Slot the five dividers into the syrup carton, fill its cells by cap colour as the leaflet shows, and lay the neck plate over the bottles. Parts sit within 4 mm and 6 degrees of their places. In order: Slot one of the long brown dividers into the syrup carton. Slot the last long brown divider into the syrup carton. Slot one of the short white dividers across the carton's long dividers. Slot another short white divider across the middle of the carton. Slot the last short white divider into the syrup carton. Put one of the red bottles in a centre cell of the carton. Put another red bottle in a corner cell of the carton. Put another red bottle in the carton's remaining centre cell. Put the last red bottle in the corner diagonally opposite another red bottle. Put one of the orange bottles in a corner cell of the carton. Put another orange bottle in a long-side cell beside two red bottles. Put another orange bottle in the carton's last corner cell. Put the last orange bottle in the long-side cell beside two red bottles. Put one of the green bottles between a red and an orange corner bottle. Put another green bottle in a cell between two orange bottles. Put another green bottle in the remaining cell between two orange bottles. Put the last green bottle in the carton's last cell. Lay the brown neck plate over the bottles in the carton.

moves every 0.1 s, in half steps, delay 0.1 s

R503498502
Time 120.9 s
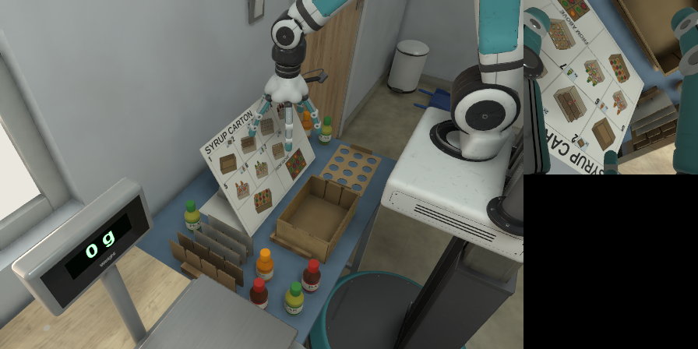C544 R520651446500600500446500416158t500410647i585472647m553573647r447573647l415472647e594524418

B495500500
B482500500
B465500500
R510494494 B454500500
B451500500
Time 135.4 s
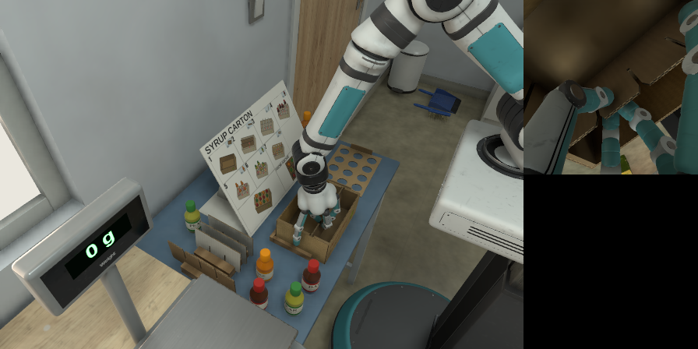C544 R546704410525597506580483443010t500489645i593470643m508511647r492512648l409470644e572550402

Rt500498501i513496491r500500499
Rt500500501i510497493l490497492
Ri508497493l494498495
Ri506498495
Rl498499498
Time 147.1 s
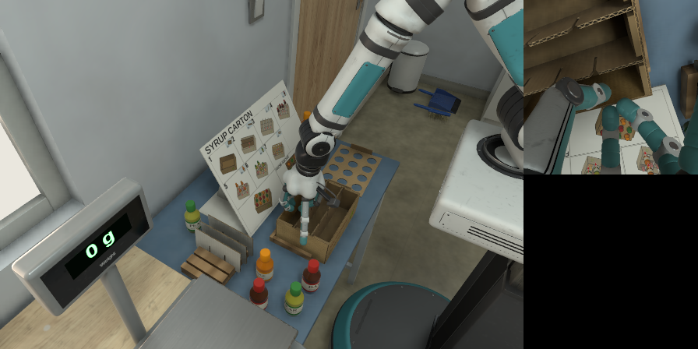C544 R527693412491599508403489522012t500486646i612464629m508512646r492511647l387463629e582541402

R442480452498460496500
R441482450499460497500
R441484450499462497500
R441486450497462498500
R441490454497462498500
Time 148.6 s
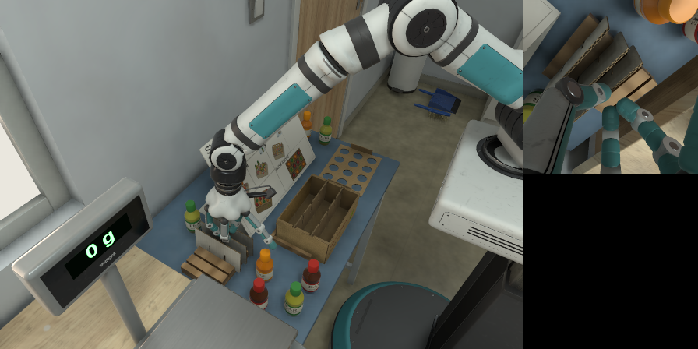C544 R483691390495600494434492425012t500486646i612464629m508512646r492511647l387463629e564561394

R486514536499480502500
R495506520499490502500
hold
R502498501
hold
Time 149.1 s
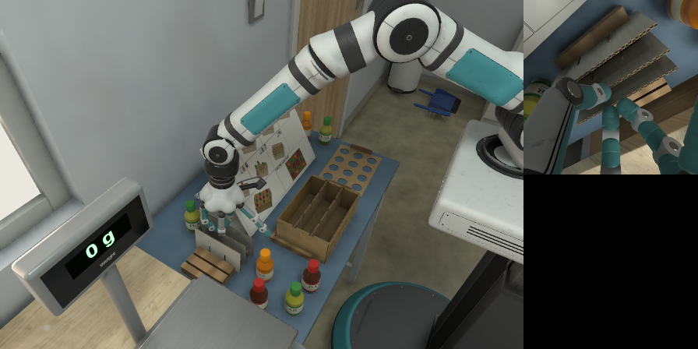C544 R480694396495600492444491418012t500486646i612464629m508512646r492511647l387463629e561566398

R503500499
R503508499503500499500
R503518499
R502526501
R502526501
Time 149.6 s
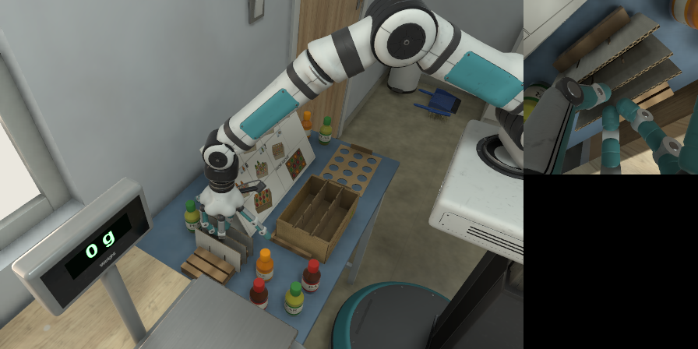C544 R480697396496600493444492417012t500486646i612464629m508512646r492511647l387463629e560567398

R503526502
R503522502
R503514502
hold
hold
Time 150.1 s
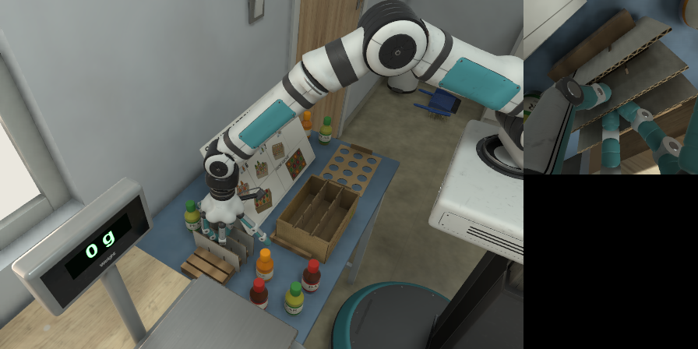C544 R480703396496600493444492417012t500486646i612464629m508512646r492511647l387463629e558572398

R503496499t500501500m499499500r502498499
Rt500505500m497496500r503495499
hold
Rt500505500m497496500r503496500
Rt500505500m496495500r504495502
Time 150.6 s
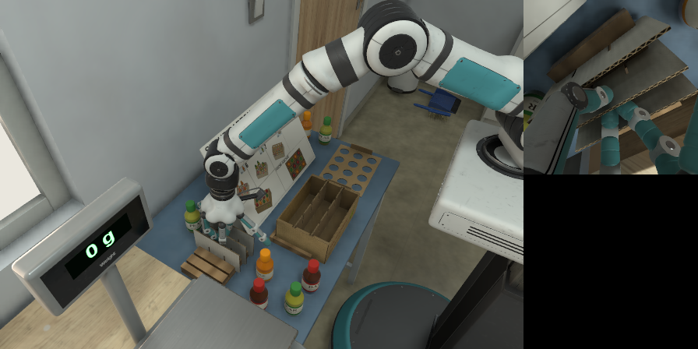C544 R480703396496600493444492417005t500490647i612464629m507509647r493508647l387463629e558572398

Rt500499500m495494502r501500500
Rt500504497m494493499r504496496
Rt500513491i497501503m491489489r509489489l505501504
Rt500521485i495501504m487483481r514483485l506502505
Rt500523484i494502505m486483480r515482485l506502505
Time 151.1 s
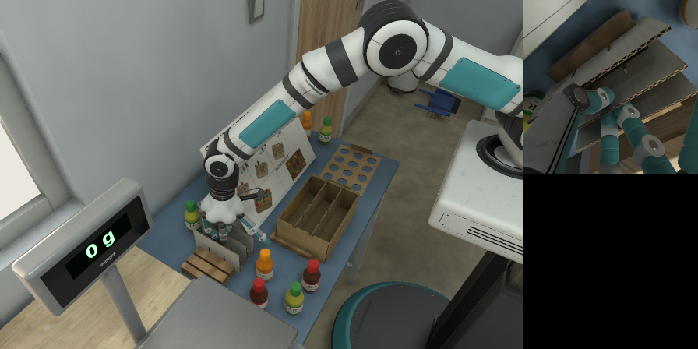C544 R480703396496600493444492417000t500492646i611464630m505506650r494506647l389464631e558572398

Ri494502505l506502505
Rt500520486i494502505m486483484r513482485l506502505
Ri494502504r514481484l506502505
Ri494502504l506502504
Ri494502504l506502504
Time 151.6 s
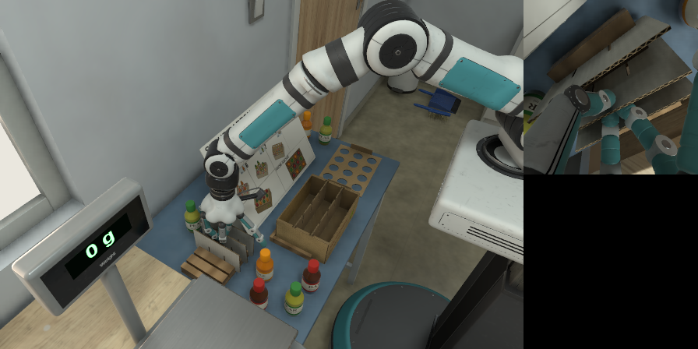C544 R480703396495600493444492417000t500494645i602467638m506507648r495507647l398467638e558572398

R503494502i493502504m487483485l507502504
R503476502i493502504l507502504
R502456501i493502504r514480483l506502503
R505434499l505502503
R511422497i495502503l504501502
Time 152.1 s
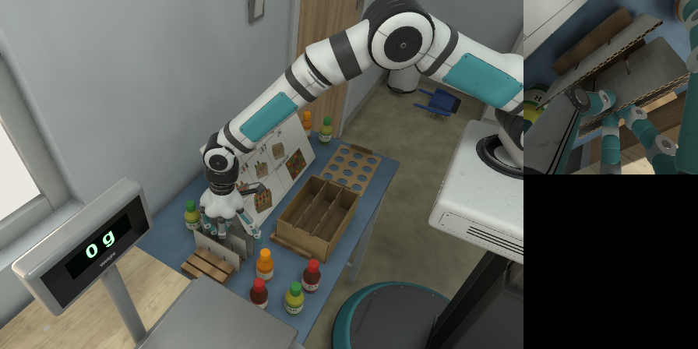C544 R480697396495600493444492417000t500494645i593470643m506507648r495507647l407470643e560569398

R524418495
R539424493498500499500
R563440495496500500500
R583458500m487484486
R598474511
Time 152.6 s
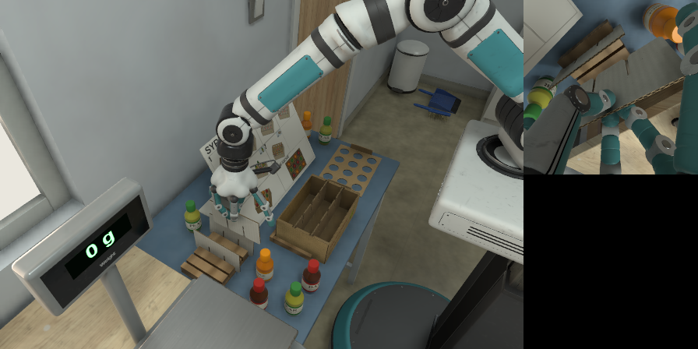C544 R490679395495600492444490418000t500494645i589471645m506507648r495507647l410471645e570553398

R602482515498498499500
R603488523497498498500t501520486r515480482
R602492527
R601496533498498499500
R600498535497498501500t501520486m488485487r515479482
